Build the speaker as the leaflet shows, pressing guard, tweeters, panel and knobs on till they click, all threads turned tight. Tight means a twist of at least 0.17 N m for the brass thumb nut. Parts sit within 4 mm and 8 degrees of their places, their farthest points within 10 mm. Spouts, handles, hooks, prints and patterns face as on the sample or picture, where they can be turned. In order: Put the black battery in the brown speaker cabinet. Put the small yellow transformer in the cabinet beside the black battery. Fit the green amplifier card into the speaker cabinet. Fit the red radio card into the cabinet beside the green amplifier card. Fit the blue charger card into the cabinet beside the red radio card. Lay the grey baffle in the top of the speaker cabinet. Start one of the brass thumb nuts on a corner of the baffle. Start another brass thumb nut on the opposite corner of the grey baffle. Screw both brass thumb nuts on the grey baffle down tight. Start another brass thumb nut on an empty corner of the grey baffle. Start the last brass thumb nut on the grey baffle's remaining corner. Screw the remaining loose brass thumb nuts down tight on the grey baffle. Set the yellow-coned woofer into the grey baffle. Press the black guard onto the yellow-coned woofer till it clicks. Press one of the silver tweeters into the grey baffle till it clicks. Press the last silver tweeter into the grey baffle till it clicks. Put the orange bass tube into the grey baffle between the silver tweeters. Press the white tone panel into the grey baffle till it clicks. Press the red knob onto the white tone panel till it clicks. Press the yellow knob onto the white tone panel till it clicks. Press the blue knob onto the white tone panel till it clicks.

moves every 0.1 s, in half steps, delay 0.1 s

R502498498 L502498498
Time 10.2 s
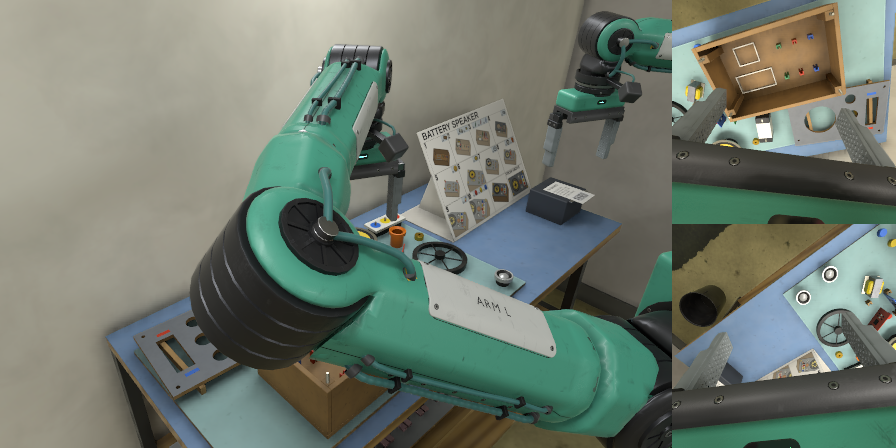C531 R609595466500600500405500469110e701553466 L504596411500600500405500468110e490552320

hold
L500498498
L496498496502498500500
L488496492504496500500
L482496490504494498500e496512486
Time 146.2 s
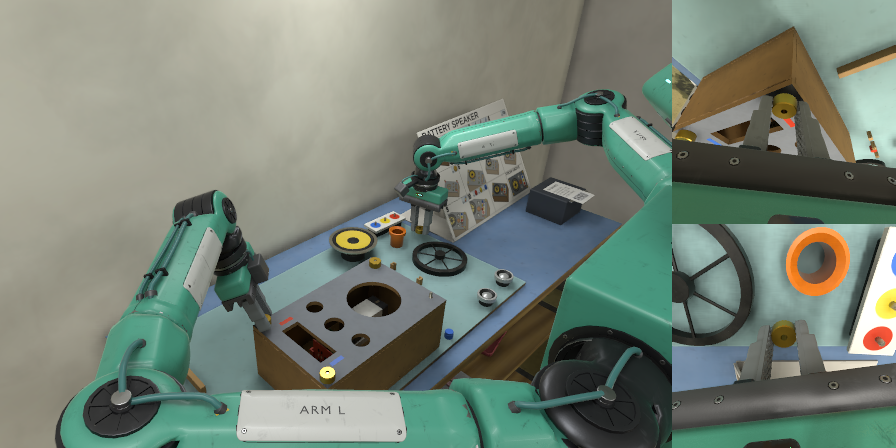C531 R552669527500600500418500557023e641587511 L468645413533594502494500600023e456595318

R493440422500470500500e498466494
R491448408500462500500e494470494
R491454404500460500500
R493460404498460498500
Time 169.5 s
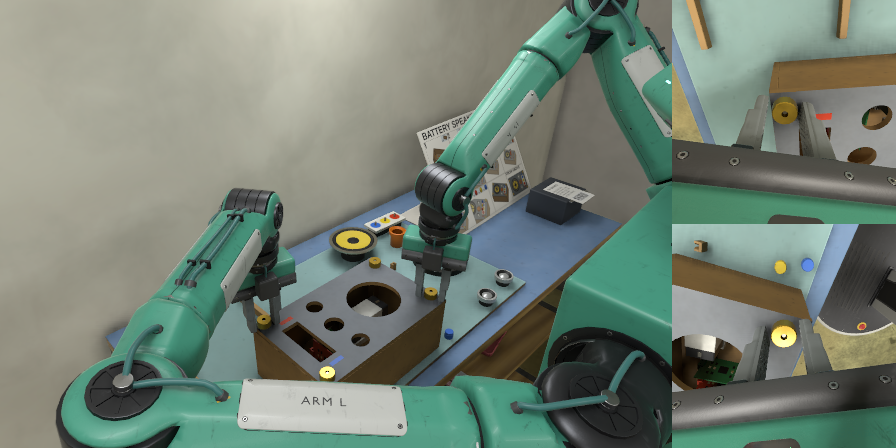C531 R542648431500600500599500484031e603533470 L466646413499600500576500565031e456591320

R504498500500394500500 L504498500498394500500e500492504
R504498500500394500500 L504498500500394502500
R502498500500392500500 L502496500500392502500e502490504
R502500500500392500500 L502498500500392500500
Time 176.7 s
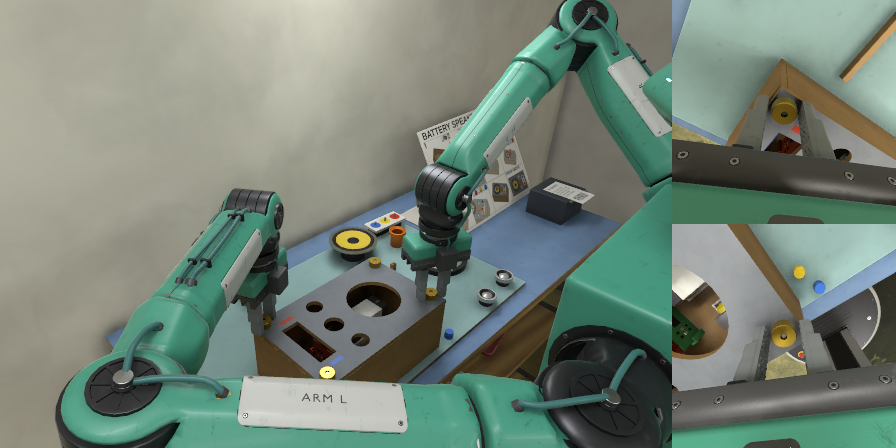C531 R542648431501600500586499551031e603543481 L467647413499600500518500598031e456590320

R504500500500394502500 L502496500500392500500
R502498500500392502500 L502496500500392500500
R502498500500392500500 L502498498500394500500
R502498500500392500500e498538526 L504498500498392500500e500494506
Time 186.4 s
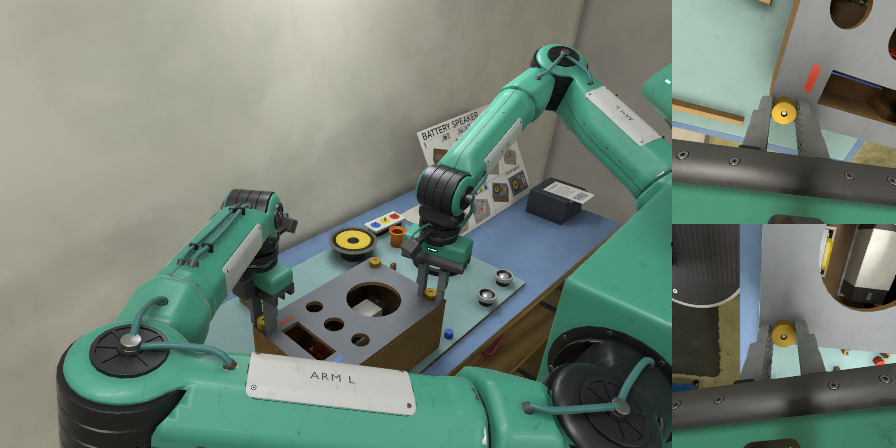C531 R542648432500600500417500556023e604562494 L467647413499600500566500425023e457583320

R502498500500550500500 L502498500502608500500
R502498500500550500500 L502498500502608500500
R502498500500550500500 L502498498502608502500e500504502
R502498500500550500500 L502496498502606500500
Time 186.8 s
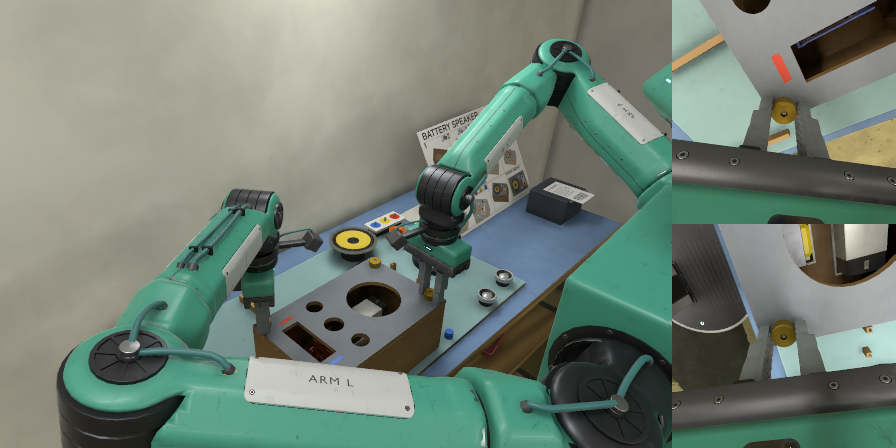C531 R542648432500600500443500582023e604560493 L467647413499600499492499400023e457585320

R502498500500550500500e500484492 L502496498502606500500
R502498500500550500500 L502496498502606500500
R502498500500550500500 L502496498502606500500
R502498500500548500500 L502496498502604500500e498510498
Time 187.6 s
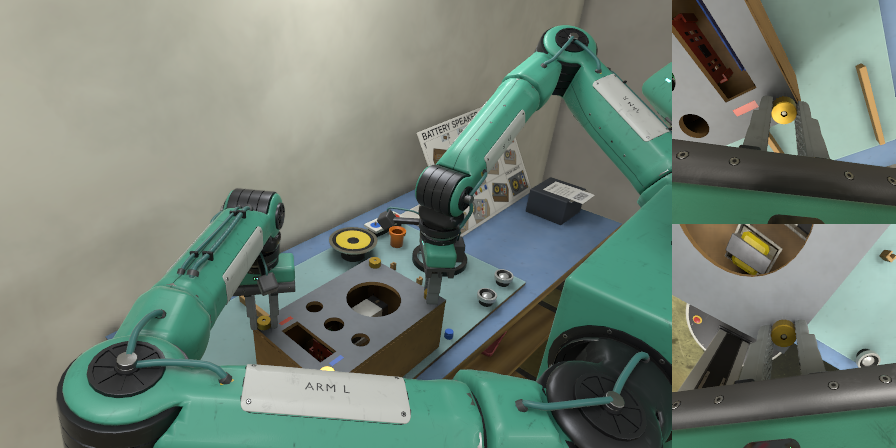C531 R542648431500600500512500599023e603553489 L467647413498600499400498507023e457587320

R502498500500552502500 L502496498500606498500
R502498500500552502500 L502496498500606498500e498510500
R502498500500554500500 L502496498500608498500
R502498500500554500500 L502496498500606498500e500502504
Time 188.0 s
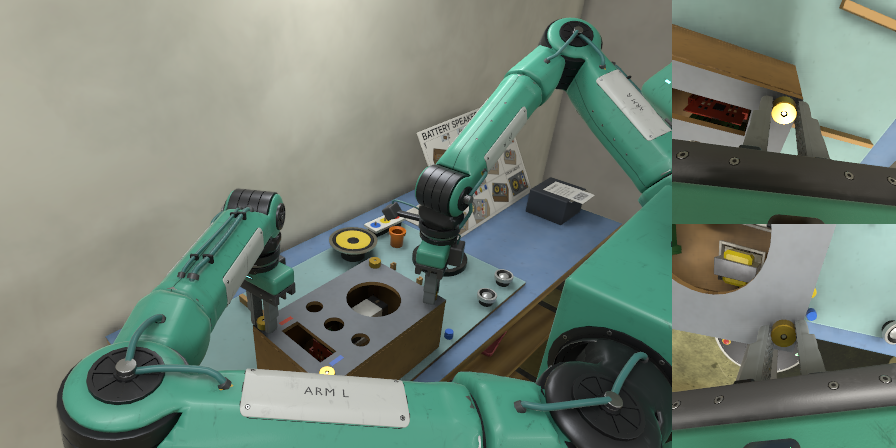C531 R542648431500600500545500589023e603550486 L467647413498600500434499575023e456589320

R502498500500554502500 L502496498500604498500
R502498500500550502500 L502496498500592498500
R502498500500542500500 L502496498500574500500
R502498500500528500500 L502496498500546500500
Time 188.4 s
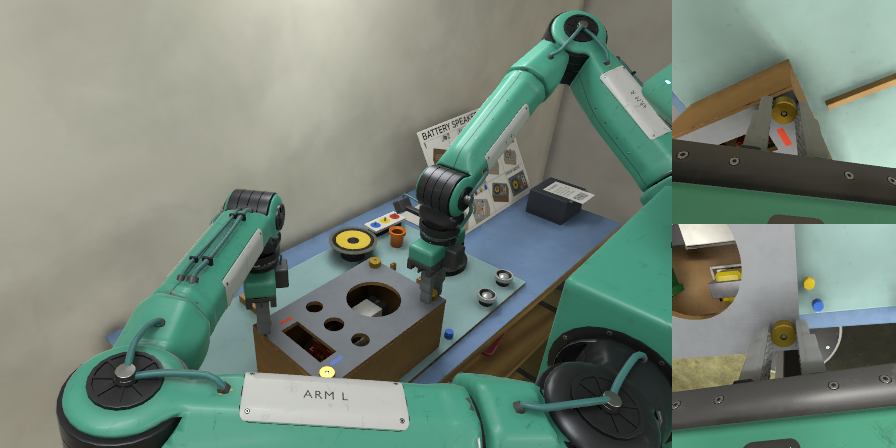C531 R542648431500600500571500570024e604547484 L467647413499600500497500600023e456591320

hold
hold
hold
R504498500500506500510 L502496498500506500510
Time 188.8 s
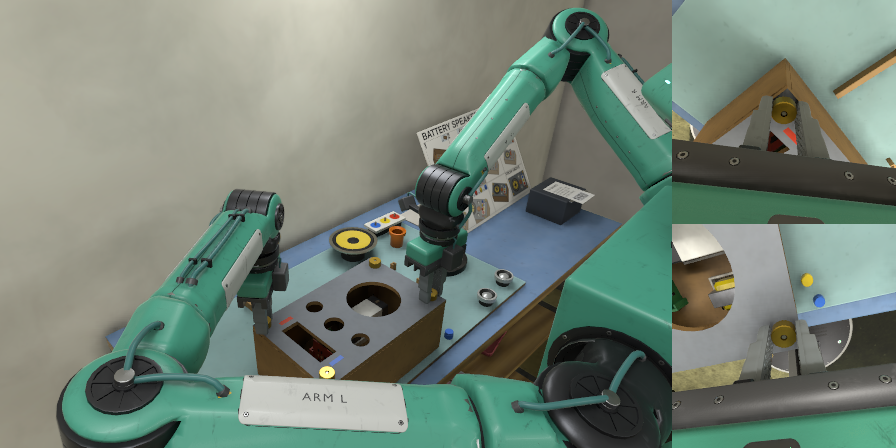C531 R542648431500600500576500565023e604546484 L467647413499600500509500600023e456591320

R504498500500504500508 L502496498500506500508
R502498500
hold
R502490500e502492496 L502488502
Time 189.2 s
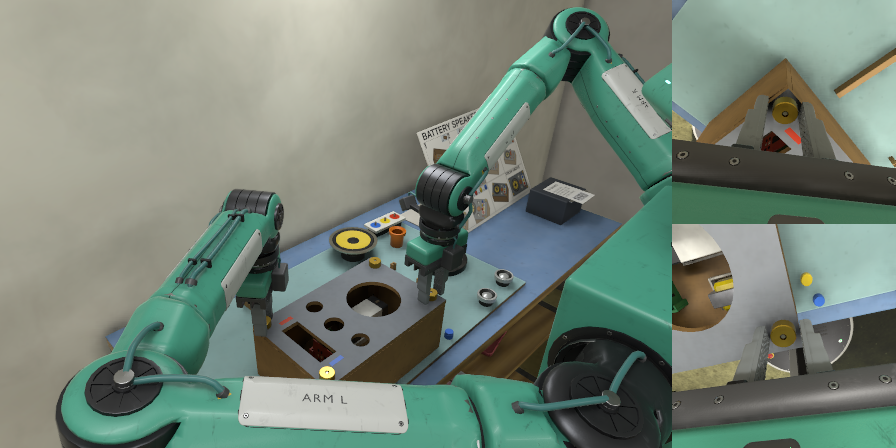C531 R542648431500600500577500564031e604546484 L467647412499600500511500599031e456591320

R504472500 L502470502
R502460506500504500500 L510456512500494500500e502478516
R498458520500508500500 L518452532500484500500e504470542
R490466546500514500500 L526462556498476500500
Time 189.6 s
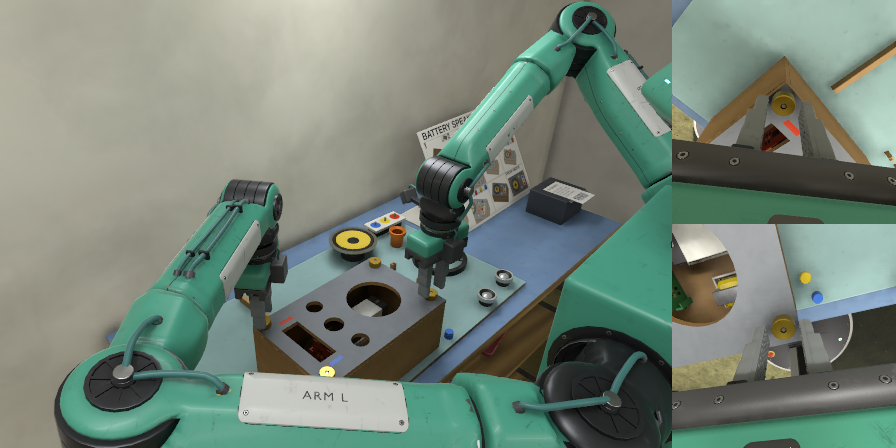C531 R542642432500600500578500563031e608543483 L467640414499600500508500600031e457586323

R481480576500524500500 L533478576498468500500
R473496596498532500529 L537492584500462500529
R471506604498534500500 L537502584500460500500
R473510604500534500500 L537508582500460500500e515494588
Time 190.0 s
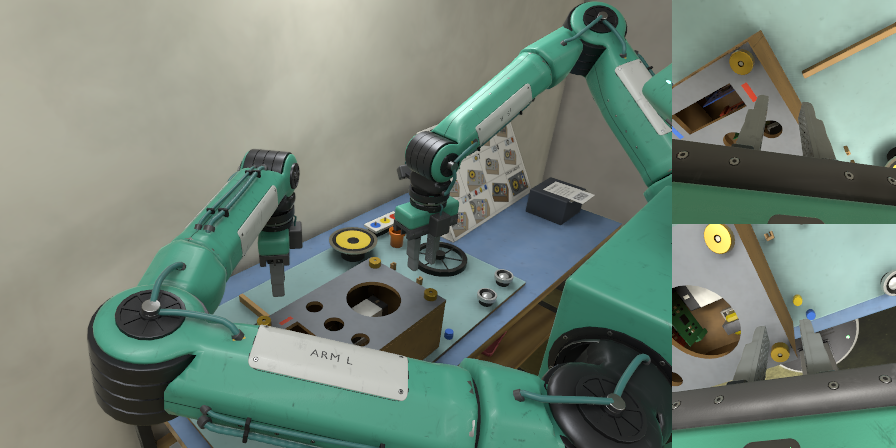C531 R537639449500600499588500547042e613547489 L474637430499600500483500599042e458584341

R473512602502534500500 L539512582502460500500e519494588
R473514602500534500500 L537514582502462500500e521500584
R471518604500534500500 L537518584502462500500e525506588
R471522602500534500500 L537520586502460500500e529510586
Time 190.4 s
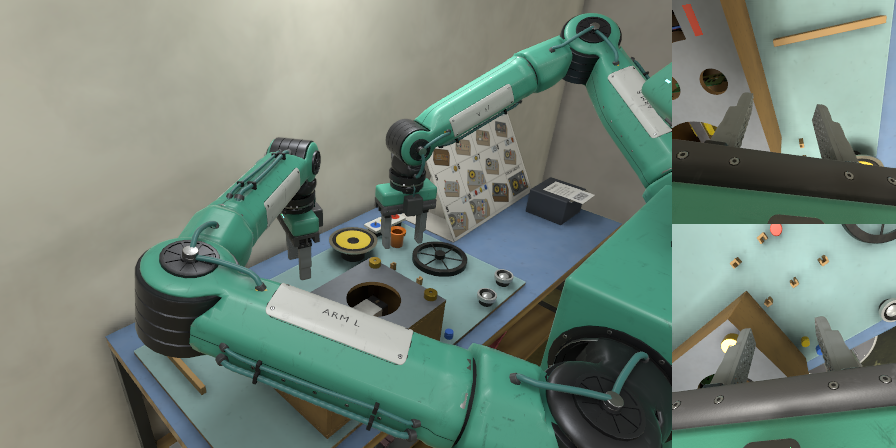C531 R530642471501600498597500523060e614552493 L482640448500600500456500590060e463583359

R471522602500534500500e488554526 L537522584502460500500e535512586
R471522602500534500500e486562528 L537524582502462500500e539514586
R471526600500534500500 L537526582502462500500e541516582
R471526600502534502500 L537528582502460500500e547520586
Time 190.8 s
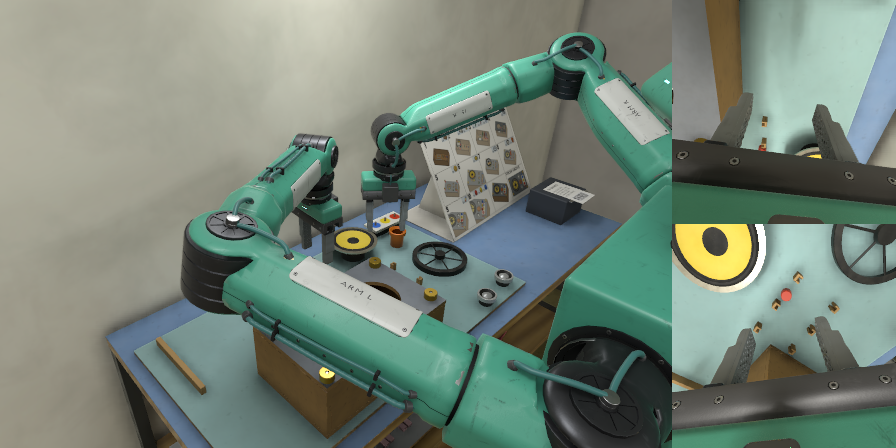C531 R524648494501600497600499498060e611562498 L490645467500600501432499573060e471585377

R471530598502534502500e472566518 L537530582502460500500e553524584
R471532596500532500500e468574516 L535534582502462500500e557528582
R473536594500532500500 L535538580502462500500e561532580
R477534576500526502500 L530538566502468500500e556534566
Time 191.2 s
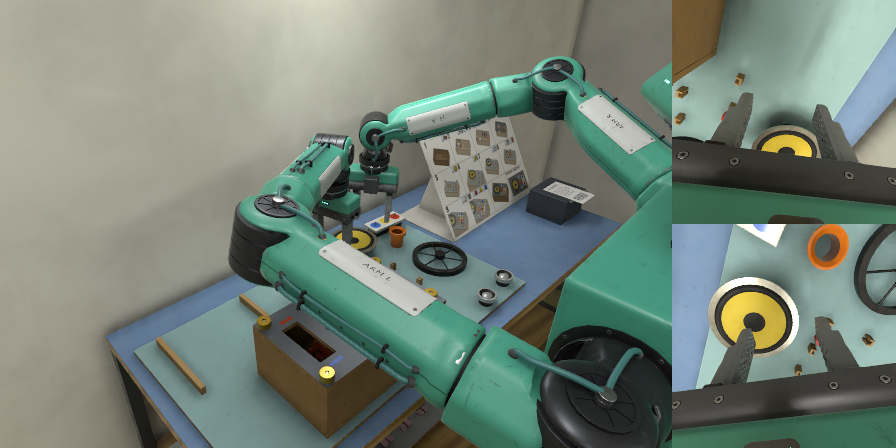C531 R518655515500600497596499474060e605575500 L498652485500600501414499550060e483590394

R486530546502516502500 L520532544502480500500e542528544
R492518522502508500500 L512522522502488500500
hold
hold
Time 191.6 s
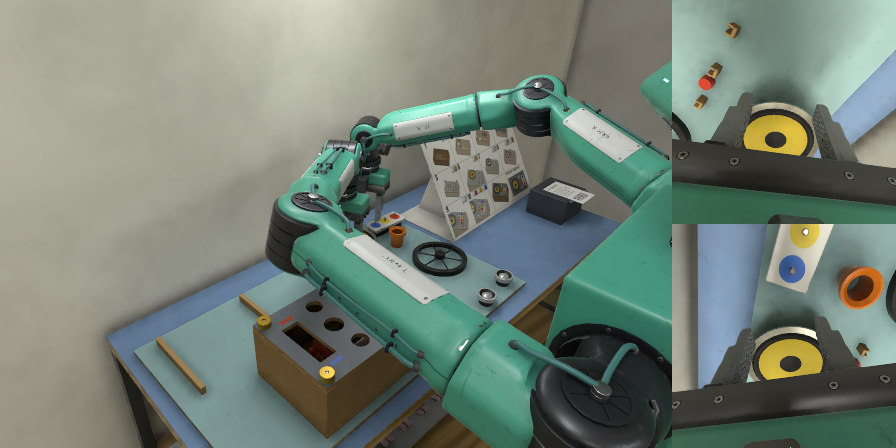C531 R515660525500600497593499463060e602580500 L502659494500600502407499537060e489594400

R500498496
R500498498 L500498498
R500502498 L500502498
R500506496 L500508498
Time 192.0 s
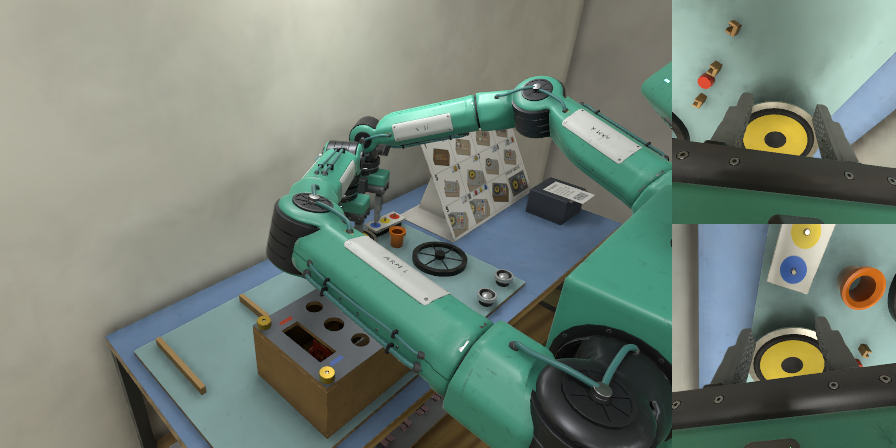C531 R515661525500600497593499463060e602580500 L502659494500600502407499537060e488594400

R498516496500502502500 L500518496
R498526496 L500528496
R500530498 L500530498
R500524498502500500500 L500522498
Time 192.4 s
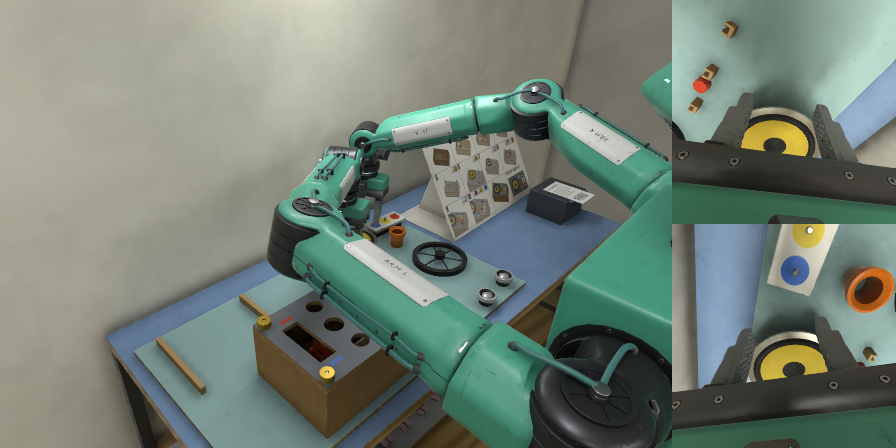C531 R515665525499600497593500462060e601583500 L501664494500600502407499537060e488597400

R500512494 L502512500
R498500488 L504502504
R498496486 L506498508
R496496486 L506498508
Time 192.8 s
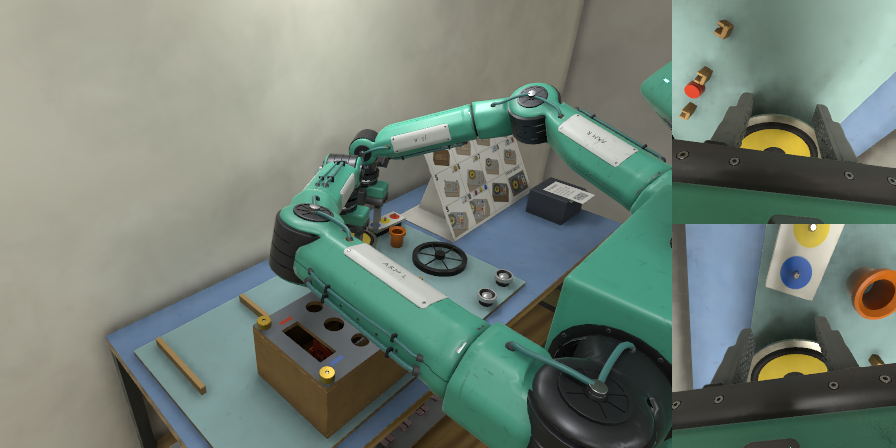C531 R514668524499600498593500462060e601583500 L502666495500600502407499537060e490599401

R496494488 L504492506
R498484492 L504484504
R498464490 L504464502
R498440486 L504438498e504468502
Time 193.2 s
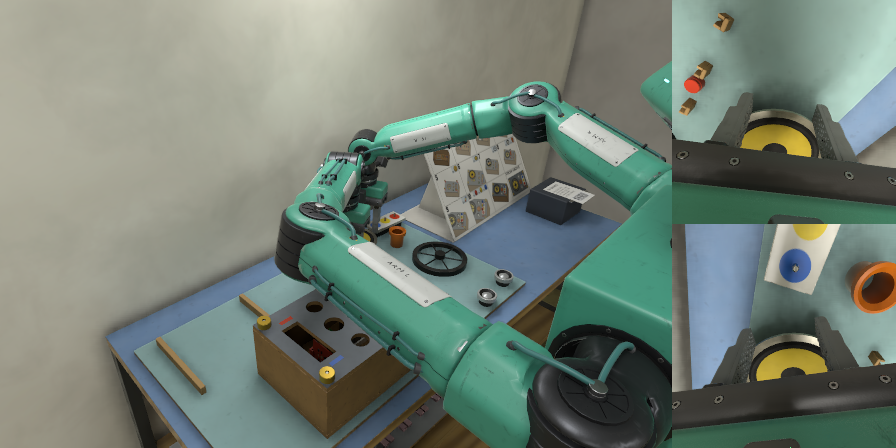C531 R514666523499600498593500463060e601581500 L502665496500600501407499538060e491598402

R498420476 L506418488
R500412460 L508410472
R500414444 L508414456
R502420430 L508420442
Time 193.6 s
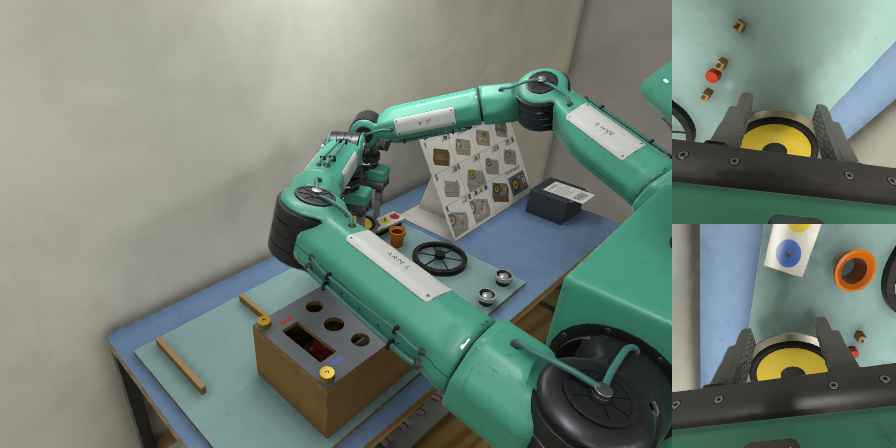C531 R514651519499600499593500463060e604572499 L503650491499600501407499538060e486588397

R507432424 L508432430e460456446
R509444420 L507444420e458460440
R509454416 L509452414e458468436
R509460412 L509460410e460474434
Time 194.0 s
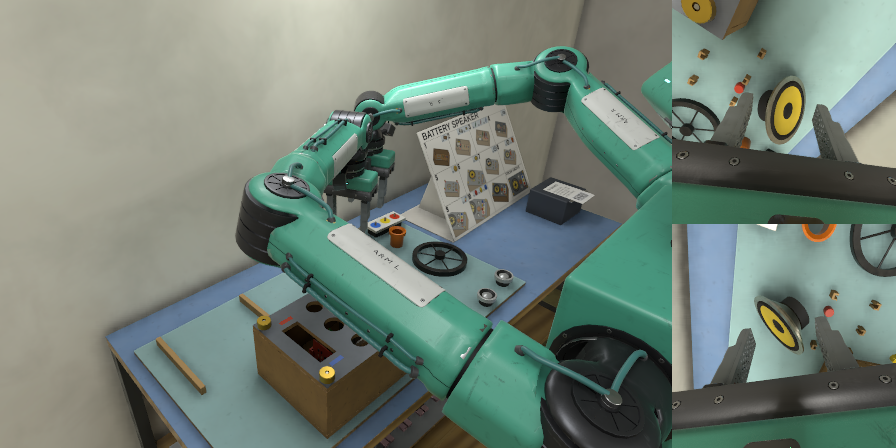C531 R515638503499600498593501462060e608562496 L504636477499600503407498537060e477579384

R509466410 L509466408e462478432
R509470408e496466478 L509470406e462482430
R511476406 L511476404e466486430
R511480406 L511480404e470490432
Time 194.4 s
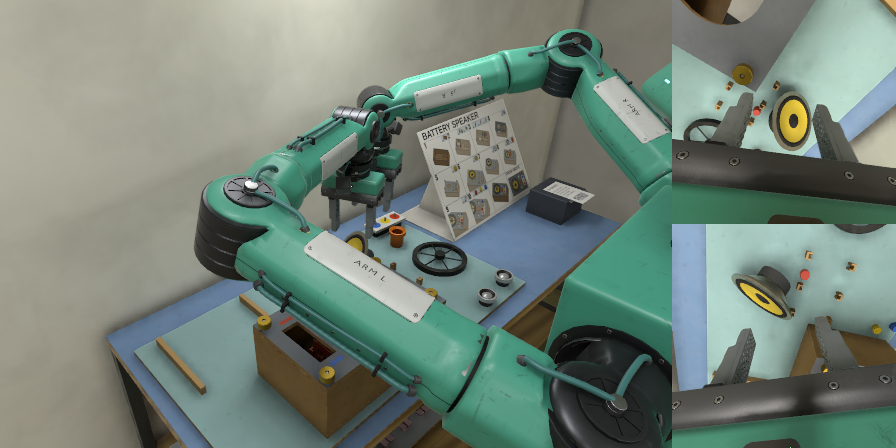C531 R517631484499600498593500462060e609553491 L506630458499600503407498537060e469574368

R511486406 L511486404e472494430
R511490406 L511490404e474496426
R509496404 L511496402e476500426
R509500406 L511502404e478504426
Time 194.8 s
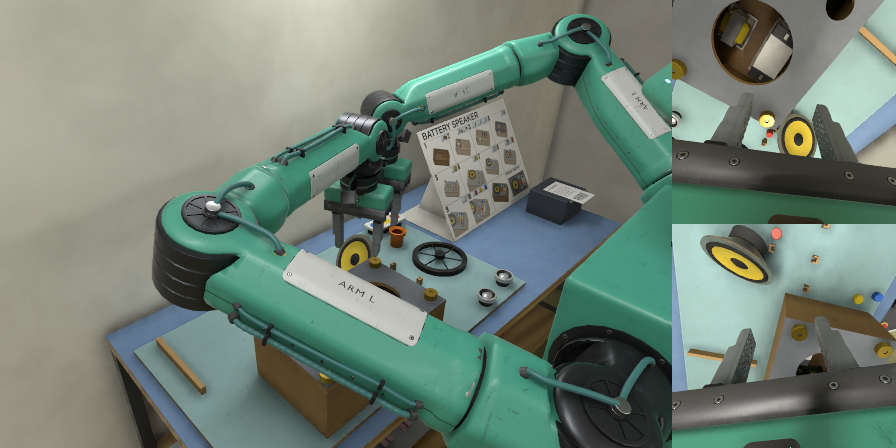C531 R519629464499600498593501462060e607548486 L508628438499600503407498537060e464572352

R511510412 L509510410e482506432
R511520424 L509518424
R506524446 L508522446
R504522472 L506524470
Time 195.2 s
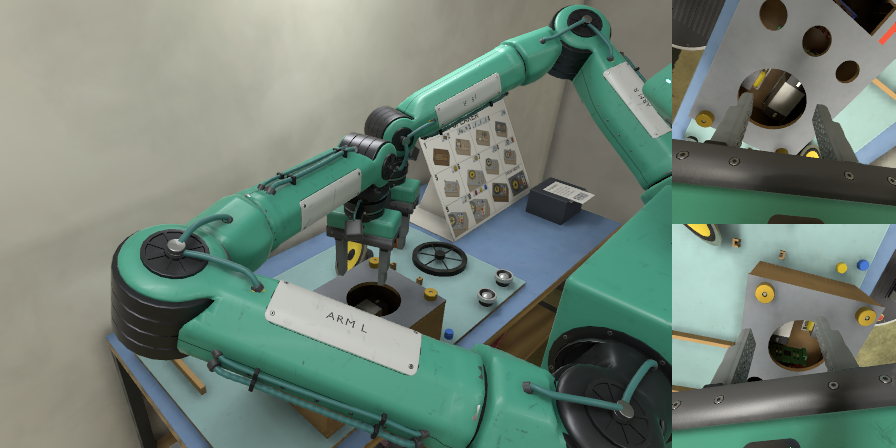C531 R521632446499600498593500462060e602545481 L509630421499600503407498537060e460574339

R504516490 L502516488498502500500
R504506498 L502506496
hold
hold
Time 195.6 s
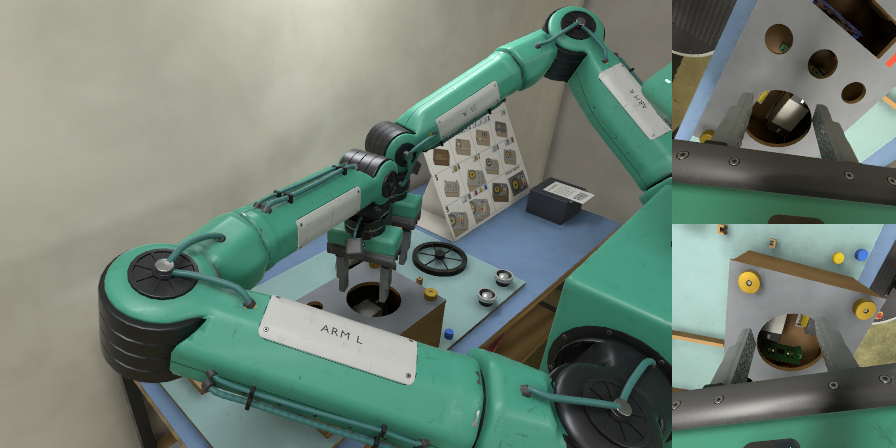C531 R521635444499600498593500462060e601545481 L509634418500600503408499538060e460575338

L504498500
hold
hold
L504498502
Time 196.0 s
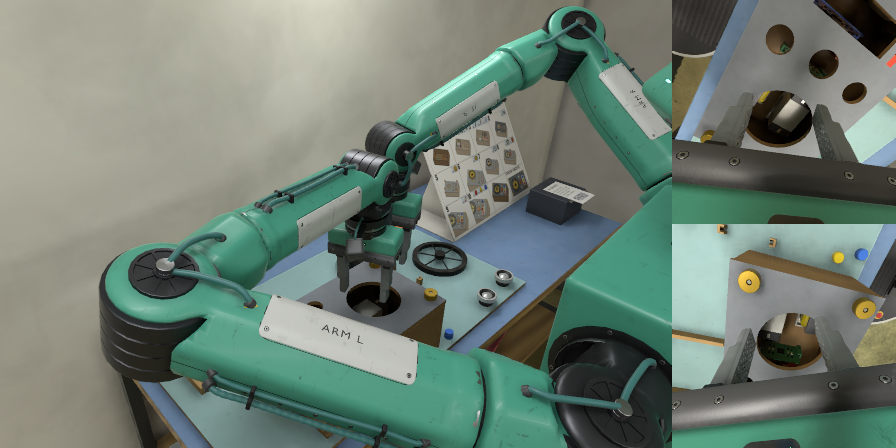C531 R521635444499600498593500462060e601545481 L509634418500600503408499538060e460575338

hold
hold
hold
R502502516502498504465
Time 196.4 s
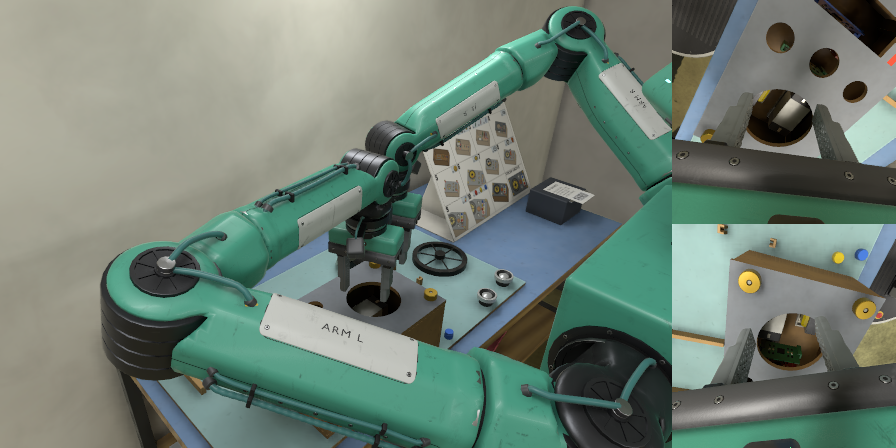C531 R521635444499600498593500462060e601545481 L509634418500600503408499538060e460575338

R502506538504498512500
R500512570508498520500
R497518596514496528500
R497520608514496532500
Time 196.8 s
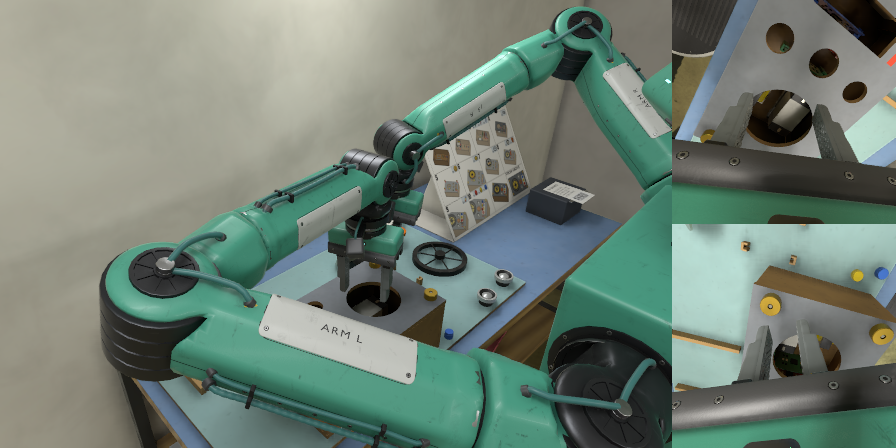C531 R520638457485599503592515465025e608546486 L509634418500600503408499538060e460575338

R497520610514496534500
R497522610514496534500
R497524610514496534500e564556556
R497528604514496532500e566586566
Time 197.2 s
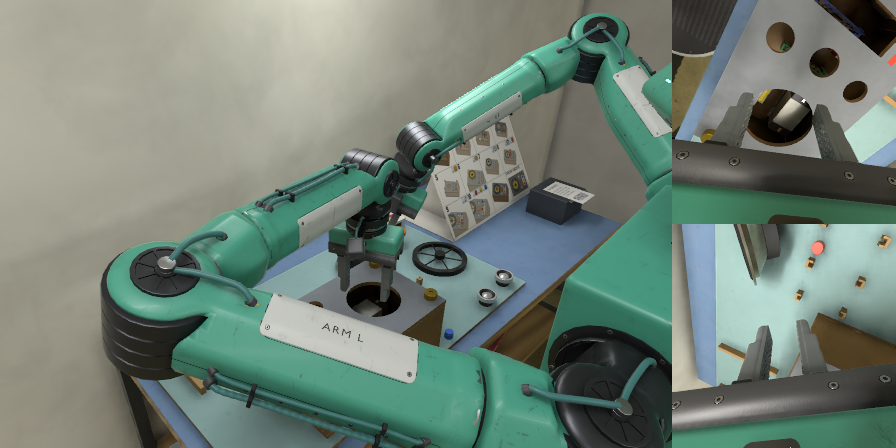C531 R519642481461592512587540470025e622553496 L509633418500600503408499538060e460575338

R497532600512496530500e564598562 L502500500
R498530574510498524500e548584546
R500522542506500514500e524554526
R500512516504500506500
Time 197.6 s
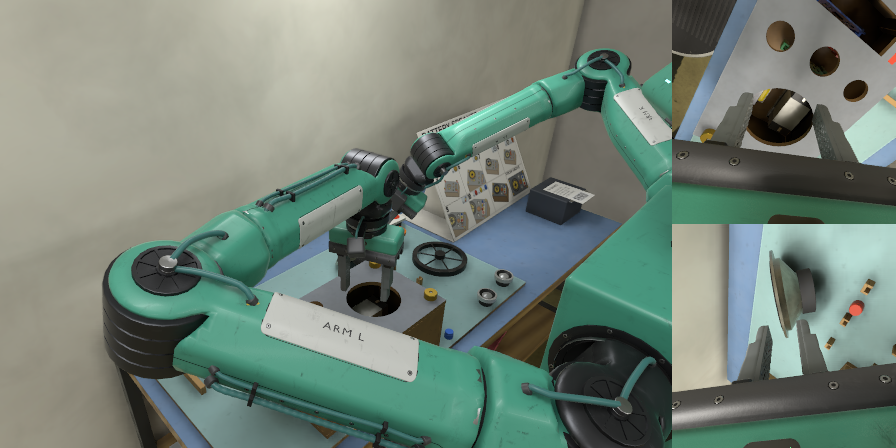C531 R518649497447583516579556475025e633569506 L510634419500600502408499538060e460575338

R500502502
hold
hold
hold
hold
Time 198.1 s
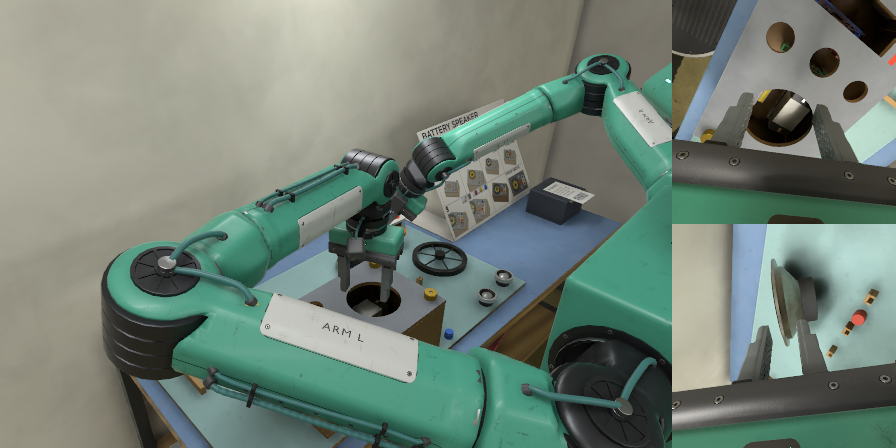C531 R518650498446582517579557475025e633570506 L510634419500600502408499538060e460575338

R500498496
hold
R500498496
hold
hold
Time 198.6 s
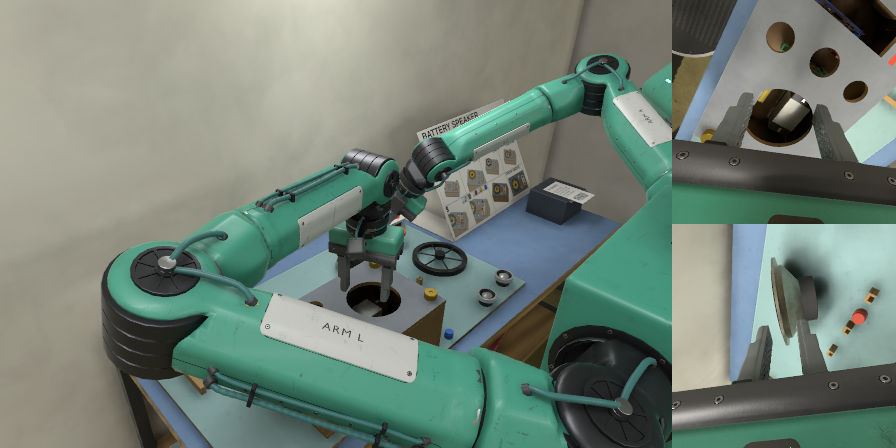C531 R518650497446582517579557475025e633570506 L510634419500600502408499538060e460575338

hold
R498502500
R494508502
R490516502
R488520502
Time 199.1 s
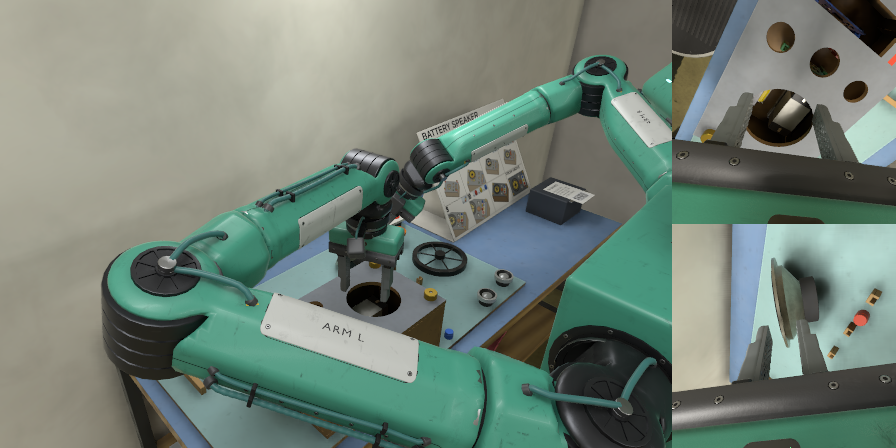C531 R517652498446582517579557475025e631571507 L510634419500600502408499538060e460575338

R488522502
R492520502498498500500
R502516500
R512508496500500502500
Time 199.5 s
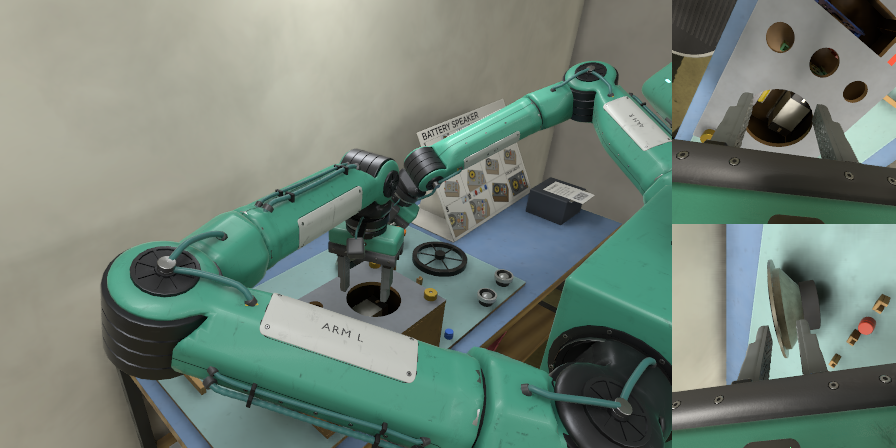C531 R515656498446583516579556476025e629574507 L509634419500600502408499538060e460575338

R518504492
R520502492
R520504492e516520508
R520504492e520526510
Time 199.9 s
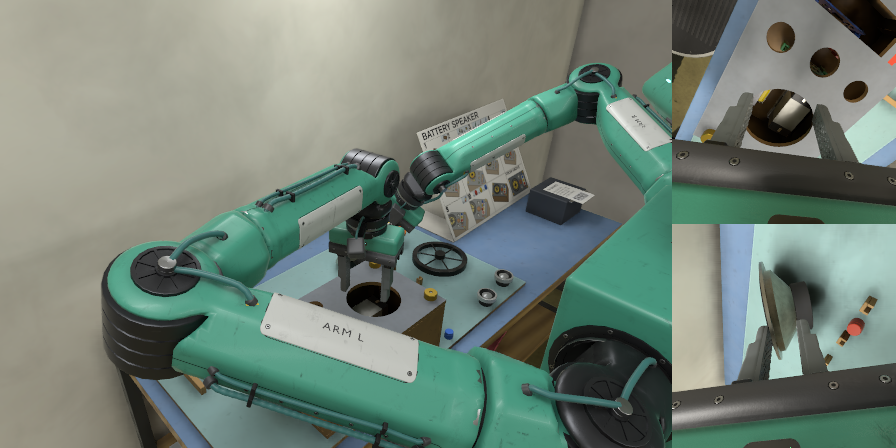C531 R518657497445582516578557476025e633576508 L510634419500600503408499538060e460575338

R520506494
R518502494
R516504494
R514506494
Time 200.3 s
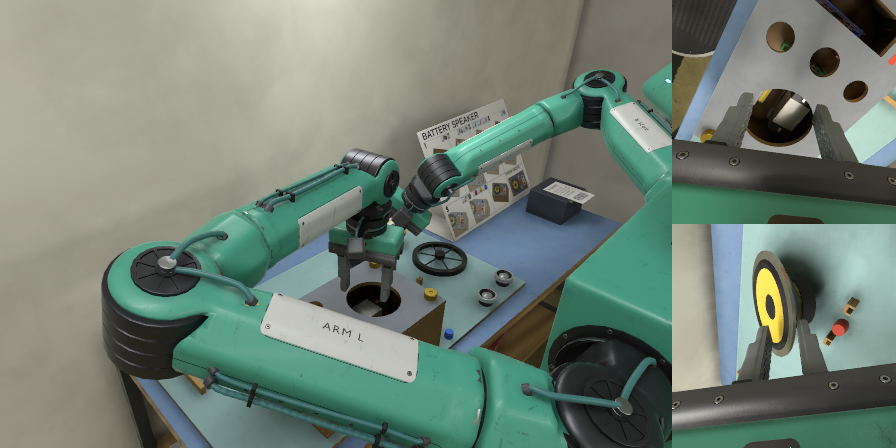C531 R522658496445582516578557475025e636579509 L510634419500600502408499538060e460575338

R516510494
R516512494
R516512494
R514514494
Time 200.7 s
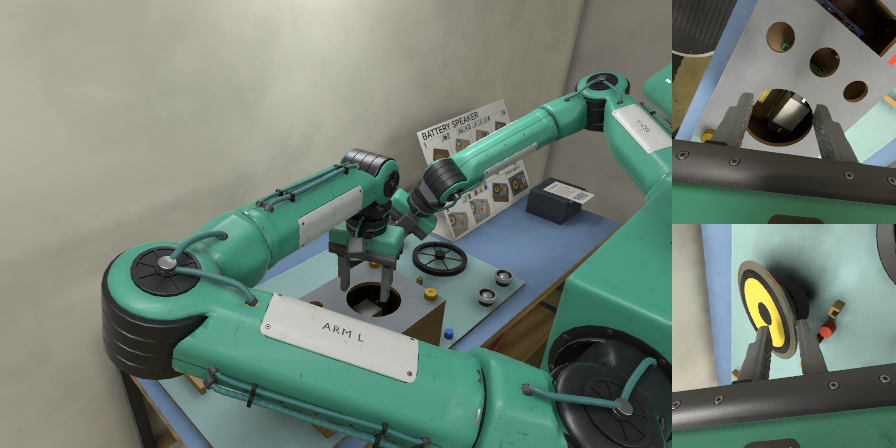C531 R525661495445582516578557475025e638580510 L510634419500600502408499538060e460575338

R514516494
R512516496e504520504
R512516496e508528506
R512516496e510530506
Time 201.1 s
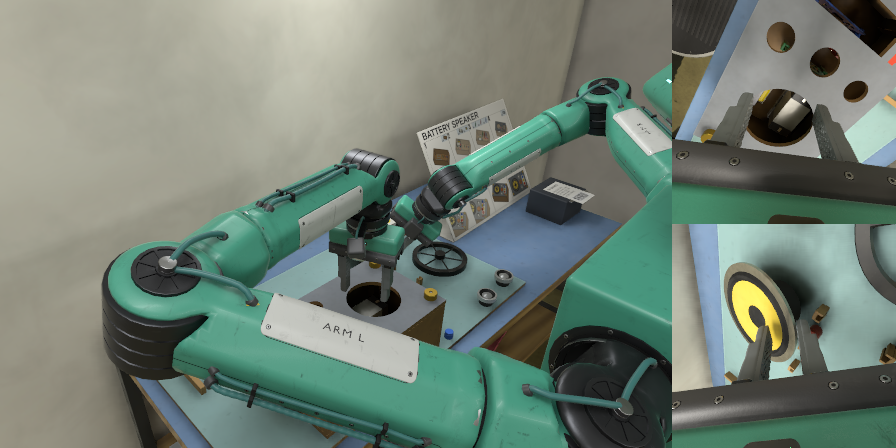C531 R528665494445582516578557475026e641584511 L510634419500600502408499538060e460575338

R512508494e510518504
R514494494e508506500
R518480492
R520474492
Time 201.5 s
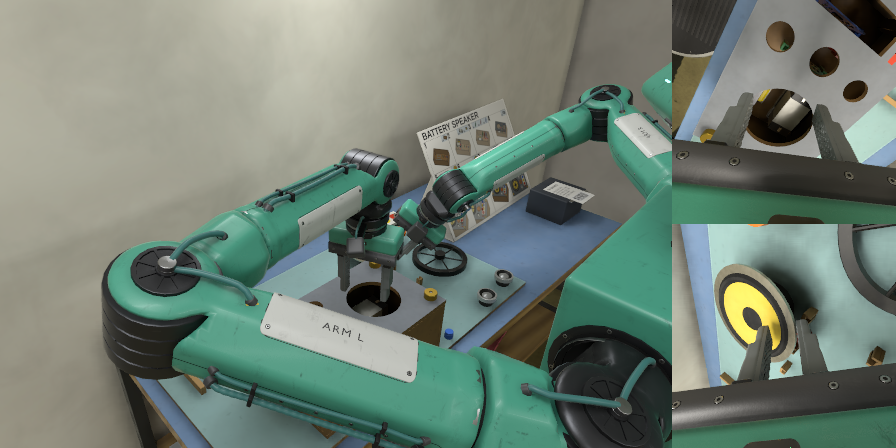C531 R531665493445582516578557475025e644586511 L509634419500600502408499538060e460575338

R514478494
R510486496
hold
R502496498
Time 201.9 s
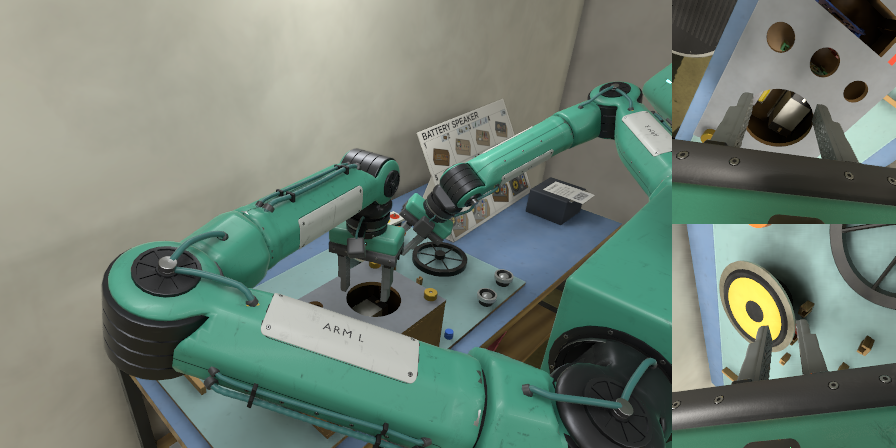C531 R533662493445582516578557475025e647585511 L510634419500600502408499538060e460575338

hold
hold
R502488498500502496500 L502498516500502500500
R502478500498504492500 L502498538502506500500
R498482512492506484500 L500498570502508500500
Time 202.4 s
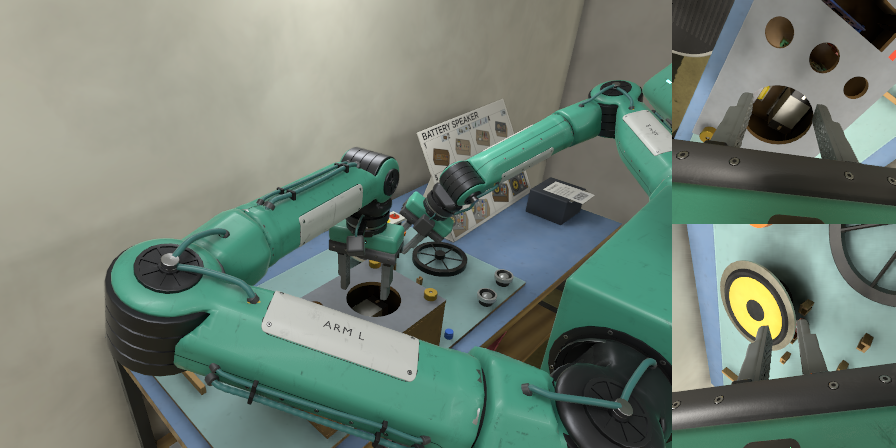C531 R533659493448584516580555474025e646583511 L510633423500600503408499540060e460576342

R496492524488510476500e462472494 L499500594502508500500e517500582
R492498538486514472500 L501504608502506500500e525500594
R490500548486514470535 L501506610502506500500e529506594
R488502552484512470500 L501510610502506500500e531514592
